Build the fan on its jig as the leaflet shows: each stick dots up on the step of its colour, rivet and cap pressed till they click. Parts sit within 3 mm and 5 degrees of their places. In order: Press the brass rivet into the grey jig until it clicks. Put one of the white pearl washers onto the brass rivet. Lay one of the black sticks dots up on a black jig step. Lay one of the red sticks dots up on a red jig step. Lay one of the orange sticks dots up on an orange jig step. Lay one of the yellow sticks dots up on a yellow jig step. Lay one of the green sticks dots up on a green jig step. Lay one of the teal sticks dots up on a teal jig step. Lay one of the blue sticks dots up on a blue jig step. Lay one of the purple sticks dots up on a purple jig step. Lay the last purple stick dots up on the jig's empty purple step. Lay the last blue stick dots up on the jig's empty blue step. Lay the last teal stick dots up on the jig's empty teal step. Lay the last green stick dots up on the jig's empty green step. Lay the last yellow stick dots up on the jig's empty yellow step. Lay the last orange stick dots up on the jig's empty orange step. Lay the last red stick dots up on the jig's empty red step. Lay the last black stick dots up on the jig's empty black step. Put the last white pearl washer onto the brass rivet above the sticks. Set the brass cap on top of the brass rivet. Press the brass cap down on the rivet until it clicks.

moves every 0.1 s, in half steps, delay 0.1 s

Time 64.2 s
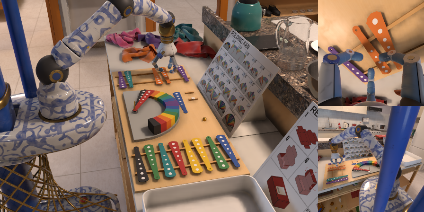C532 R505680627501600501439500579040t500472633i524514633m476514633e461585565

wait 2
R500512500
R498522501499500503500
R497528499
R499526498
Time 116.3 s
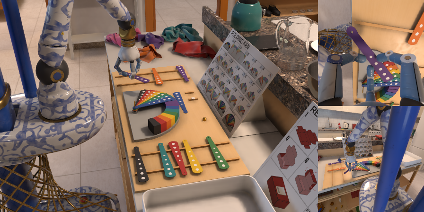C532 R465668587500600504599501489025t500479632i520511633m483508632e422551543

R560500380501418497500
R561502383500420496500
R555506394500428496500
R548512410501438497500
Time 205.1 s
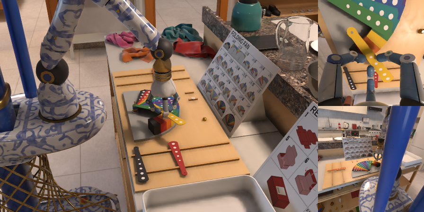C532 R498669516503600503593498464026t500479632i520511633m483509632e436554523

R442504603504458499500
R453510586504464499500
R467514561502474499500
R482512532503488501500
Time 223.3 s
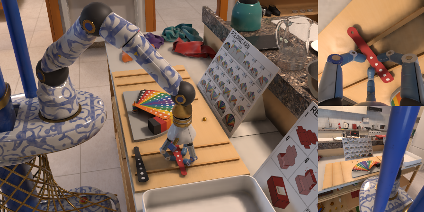C532 R513688472500600500439500579030t500478633i521512633m480511633e452574491

Rt500498500i499500500m501500500
Rt500501498i494497497m505498497
R500498500m504498497
R500486504500504500500t500503499i494496497m505498498
R495468510500512500500
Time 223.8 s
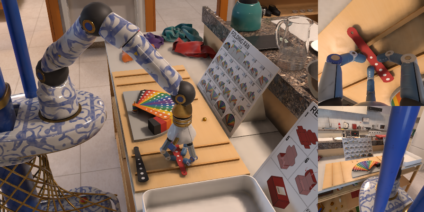C532 R513687472500600500439500579027t500479632i520511632m482509631e452574491

R486442526500532500500
R478424544502552499500
R472428557502568499500
R470448562502576499500
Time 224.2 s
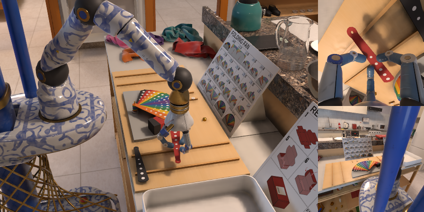C532 R511676478501600500459500591026t500479632i520511633m483509632e447566498

R469472565503578501500
R469490567503578501500
R469498567503578501500
R469500565504576500500
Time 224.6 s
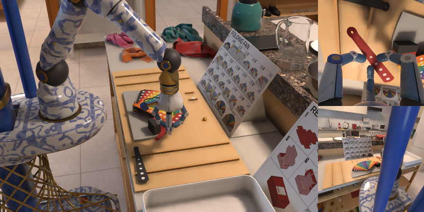C532 R504669492502600501516499599026t500479632i520511633m483509632e439558510

R469498565504576500500
R469498565504576500500
R469500565504578500500
R471500564503576503500
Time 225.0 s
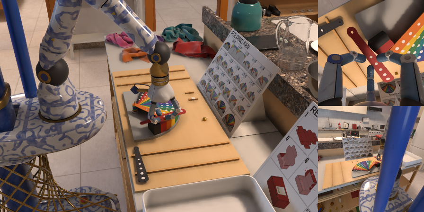C532 R497669507503600502568496573026t500479632i520511633m483509632e434554519

R469500565505576502500
R469500565504578500500
R468498563505578502500
R470500562505574502500
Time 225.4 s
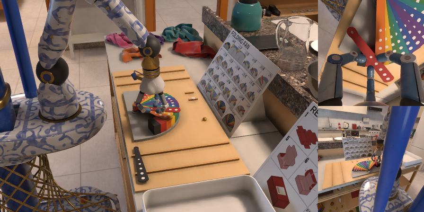C532 R490669521504600502597495523026t500479632i520511633m483509632e427551525

R474508557505568502500
R479512546504556500500
R487512528503536501500
R493510511503514501500
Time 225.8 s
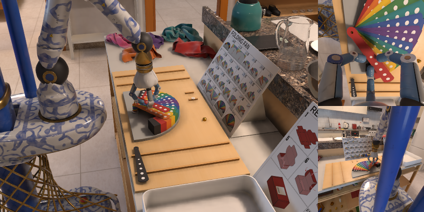C532 R484670533505600503596496472026t500479632i520511633m483509632e424550529

R499506503502504499500
hold
R498500501
hold
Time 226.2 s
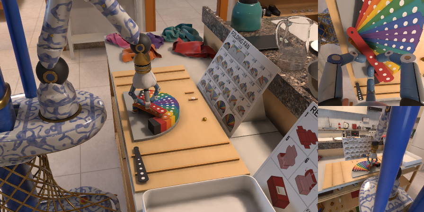C532 R483672535505600504594496466026t500479632i520511633m483509632e424550529

hold
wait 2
R498500488501500502500
R494502477499500503500
R493504475499500503500
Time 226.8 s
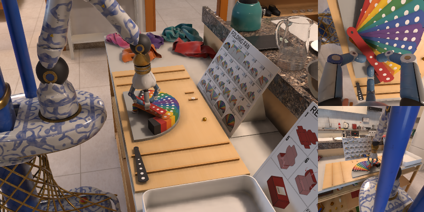C532 R483672533504600504594497466026t500479632i520511633m483509632e424550529

R494508479
R498510488
R500510496
R500508500
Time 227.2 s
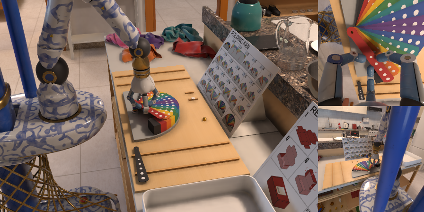C532 R482674530503600504594498466026t500479632i520511633m483509632e425550528

R500506500
hold
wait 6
R500502500
R500504500
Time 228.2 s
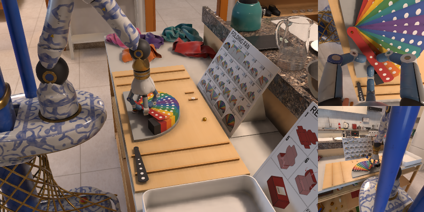C532 R482675530504600504594498466026t500479632i520511633m483508632e426551528

R500506500
hold
R500502500
hold
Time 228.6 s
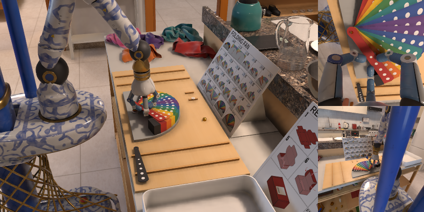C532 R482676530503600504594498466026t500479632i520511633m483508632e427551528

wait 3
R500500500
R500502500t500498500i498500499m499502500
Rt500494501i503502500m494505501
Rt500493501i504503500m493505501
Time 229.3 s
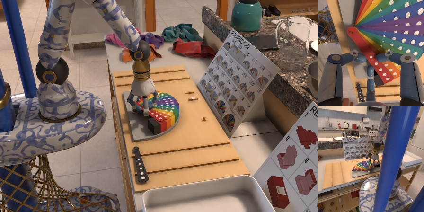C532 R482676530503600504594498466026t500479632i520511633m483508632e428551528

R497500499i505503500m493505500
R497498497m497502500
R498488494500502500500i501501500
R500478487500504500500
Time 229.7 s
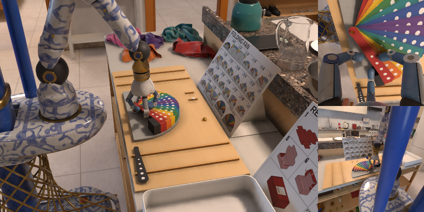C532 R482676529504600504594498466040t500473633i524514632m476514632e427551528

R496474461499510503500
R493476430499518503500
R491486401499528503500
R488494383499532503500
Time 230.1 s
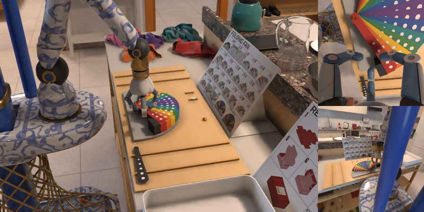C532 R481671521503600503591499458040t500472633i524514632m476514633e423550526

R488500376499534503500
R489502372497534503500
R488510374497534503500
R488520381497532503500
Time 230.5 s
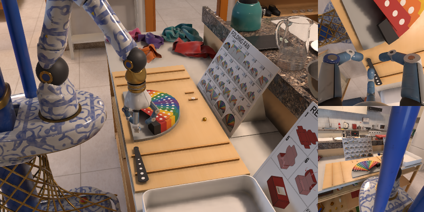C532 R479671494502600502578500437040t500472633i524514632m476514633e426551520

R492534403496526501500
R494546426496520501500
R495538457496512501500
R497522482
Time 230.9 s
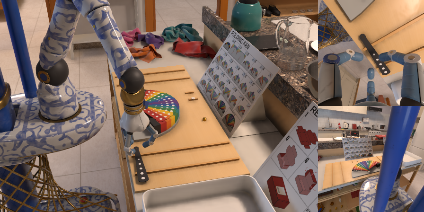C532 R477677472500600501563501423040t500472633i524514632m476514633e436556511

R500508496497502499500
hold
hold
hold
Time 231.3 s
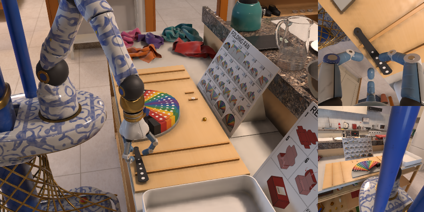C532 R477680469501600500561500421040t500472633i524514632m476514633e438558509

hold
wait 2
R501512497
R503524497
R503528497
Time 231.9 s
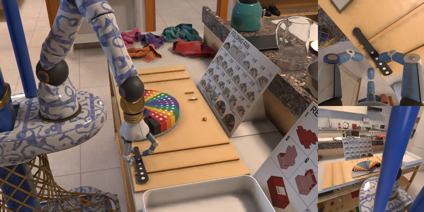C532 R477682469500600500561500421040t500472633i524514632m476514633e439558509

R501526497
R499520498
R501512497
R500504500
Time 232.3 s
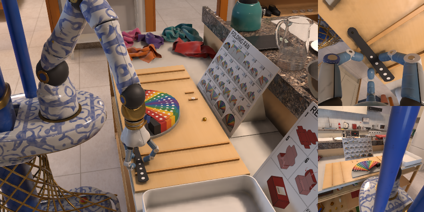C532 R477687469500600500561500421040t500472633i524514632m476514633e443561506

hold
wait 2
Rt500506500i496497500m504498500
hold
Ri496497500m504498500
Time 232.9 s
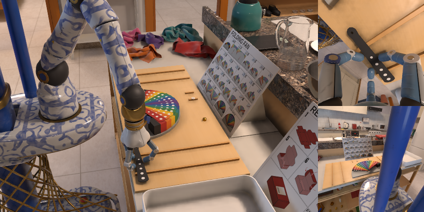C532 R477688469501600500561500421035t500475633i523513632m477513633e443561506

Rt500503500i496498500m504497500
Ri500501500m504497500
Rt500503499
Rt500501498i495497498m504498498
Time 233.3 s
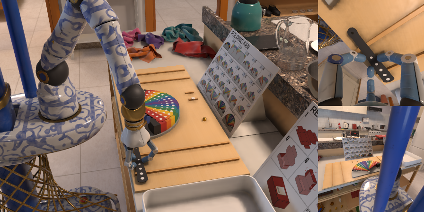C532 R477687469501600500561500421029t500479633i521512633m481510633e443561506

Rt500501498i494496497m503499497
R501492502t500502498i493496497m504499497
R501478508500498500500t500502499
R503452525500496500500
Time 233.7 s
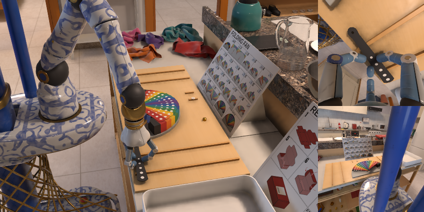C532 R477686469501600500561500421026t500480632i520511632m483508631e443561507

R505424547500492500500
R504422575502486499500
R507442600502482499500
R510466618502478499500
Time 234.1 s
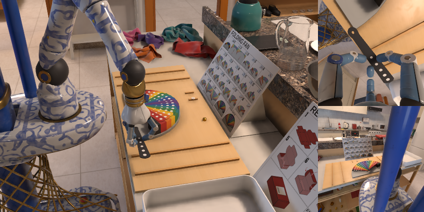C532 R478672482502600500568499426026t500480632i520511633m483508631e432553516

R509486629503476497500
R510496637503476497500
R512500636503476497500
R512504630503476497500
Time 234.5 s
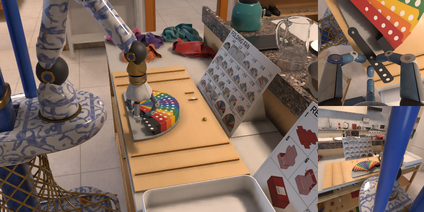C532 R480669510504600501579498439025t500480632i519511632m483508631e422549524

R508510614503478497500
R505512583504484499500
R502512546
R503510518502496499500
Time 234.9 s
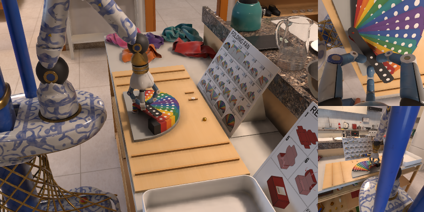C532 R481671532505600503587497451025t500480632i519511632m483508631e421549529

hold
R500500500502500499500t500502499i494497497m504499499
Rt500503499m505499499
R500500500i493496496m505498498
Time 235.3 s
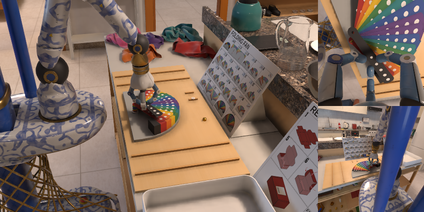C532 R482672533505600503587497452024t500480632i519511632m483508631e423550530

Rt500504498i492495496m506498497
Rt500505498i491495495m507498497
Rt500505498i490495495m507498497
Rt500505498i489494494m508498496
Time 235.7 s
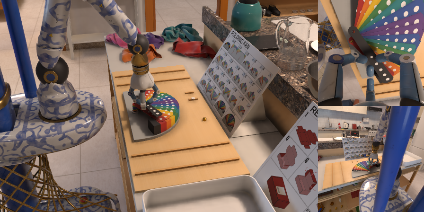C532 R482672533505600504587497452020t500483631i518510632m485506630e423550529

Rm506499497
Rt500495503i504503503m494504504
hold
hold
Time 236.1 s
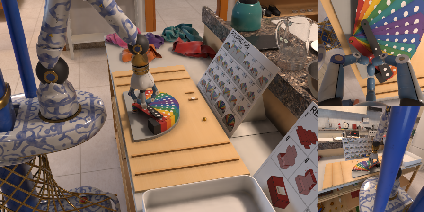C532 R482672533505600504587497452013t500484631i512507630m488507630e423550529

Ri503502502
hold
hold
R503496503497504503500t500499500i502501500m499501500
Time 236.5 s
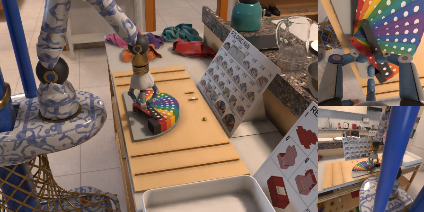C532 R482672533505600504587497452022t500481633i516509632m484509632e423550529

R507492506492508507500t500494500i506503500m494504500
R510488511487514511500t500492500i508504500m492504500
R512488515483518513500t500493500
R513492512483516513500
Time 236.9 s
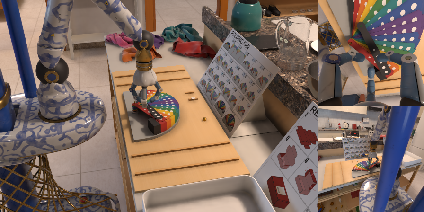C532 R483670535499600496583499445035t500474633i522512632m478513632e425550531

R510496509486512509500m499501500
R507502506491508505500
R501504504
hold
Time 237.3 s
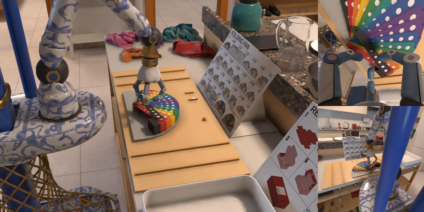C532 R485669537493599488579498438040t500472633i524514633m476514633e430552535

hold
R500500500
hold
hold
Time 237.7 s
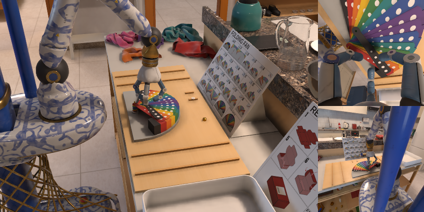C532 R485670537493599488579498438040t500472633i524514633m476514633e430552535

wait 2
R499512496
R498524494503500501500
R499528496
R499526496501500502500
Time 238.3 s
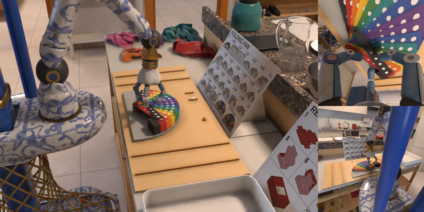C532 R484672536492599489579499438040t500472633i524514633m476514633e432553535

R497518499e515506494
R499510498
R499504498502500499500
hold
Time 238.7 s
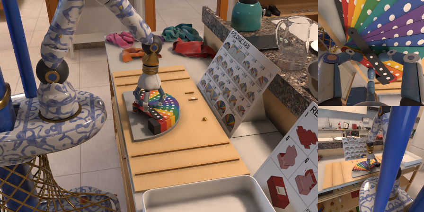C532 R484676536491599489579500438040t500472632i524514633m476514633e435554535

hold
Ri500501500
hold
hold
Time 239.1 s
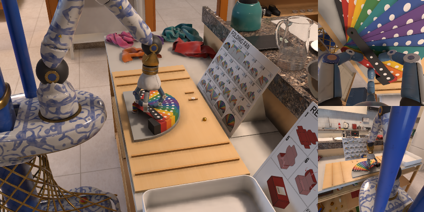C532 R484676536491599490579500438039t500472632i524514632m476514633e435554535

Rt500504501i497498500m503498500
Rt500505501i496498500m504498500
Ri496498500m504498500
Rt500503501i496498500m504498500
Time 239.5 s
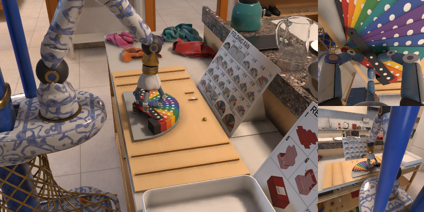C532 R484676536491599490579501438034t500475632i522513632m478513633e435554534

Ri496497500m504497500
Rt500497501i500499500m501500500
Rt500499499i497498498m503499498
Rt500501499i495497497m504499498
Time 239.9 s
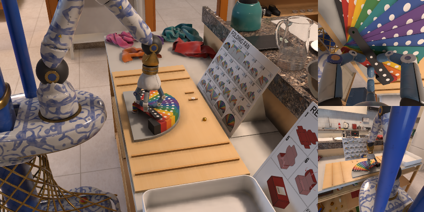C532 R484676536491599490579500438029t500478632i520512633m481510633e435554534

Rm504499498
Rt500503499m504499498
Rm504499499
hold
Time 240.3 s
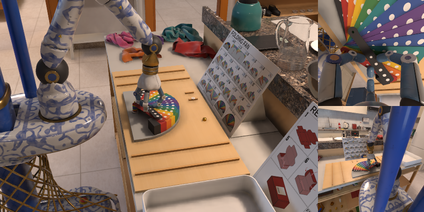C532 R484676535491599490579500438028t500478631i520511632m482509631e435554535

Rm504500499
Rt500503499i492495496m506499498
Rt500506497i488493493m510497495
R498498501t500507496i486492491m512496493
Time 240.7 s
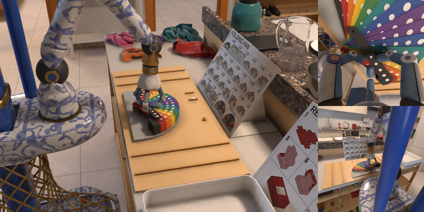C532 R484676535492599490579500438027t500478631i520511632m482508631e435554535

R498486501t500508496i484491491m513497493
R497474499501498497500t500506497m512499494
R496470495508490493500t500504499i483492490m511500496
R490476491515484488500i484492489m508502498
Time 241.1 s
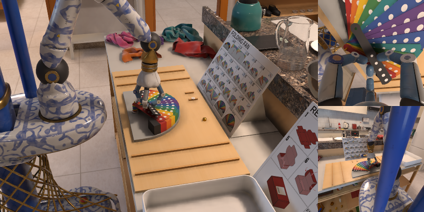C532 R484673535493599491580500440021t500483629i521511634m486505629e432553534

R487488488518482485500t500501500m506503499
R490498489516482486500t500500501i486493490m505504500
R495504493509488490500t500499501i487494491m504506501
R497508497505496496500t500498501i488494491m502506501
